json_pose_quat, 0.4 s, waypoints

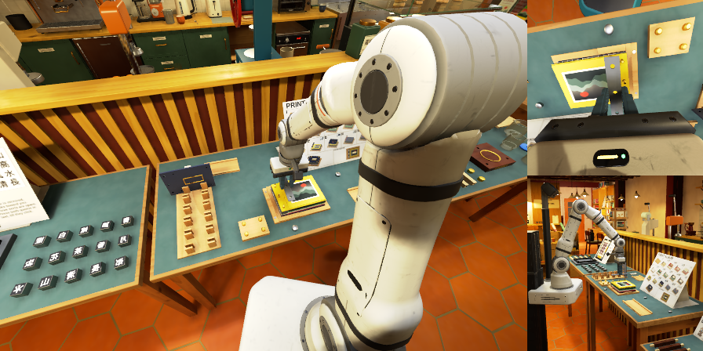R 451 153 110, 0 -1 -100, -38 93 -1, 23. Base. Head 9 49. Camera 1 162 667, 65 10 -75, 16 -99 0
{"arm": {"position": [0.451, 0.153, 0.110], "rotation": [0.002, -0.193, 0.981, -0.003], "gripper": 0.023}, "base": [0.000, 0.000, 0.000], "head": [0.156, 0.855]}

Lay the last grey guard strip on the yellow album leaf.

{"arm": {"position": [0.444, 0.173, 0.078], "rotation": [0.000, -0.221, 0.975, -0.002], "gripper": 0.000}}
